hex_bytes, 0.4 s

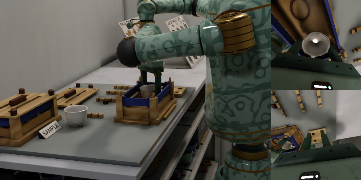R 40 320 1757, 0 100 -1, 32 1 95, 32. L 41 408 1535, 0 100 1, -52 -1 85, 83. Base. Camera 500, -1 26 97, 100 5 0

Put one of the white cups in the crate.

800800800800800800B558008008007FE80281C1D1800800800
